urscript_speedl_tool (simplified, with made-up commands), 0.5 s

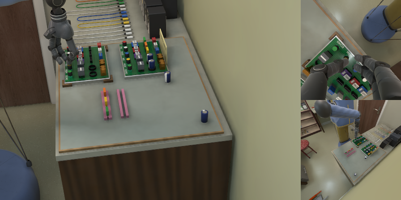R -365 1039 1708, 2 100 -2, -80 3 60, 14, tips 0 -17 175, 15 19 178, -15 19 178. Base. Camera 1112, -2 59 81, 100 3 0

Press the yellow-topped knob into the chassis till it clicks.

speedl(in_tool([0.007, -0.040, -0.067, 0.00, 0.00, -0.13]), a=5)
rq_move(217)
set_thumb([0.000, 0.004, -0.004])
set_index([0.000, 0.000, 0.000])
set_middle([0.000, 0.000, 0.000])
set_base([0.000, 0.000, 0.000])
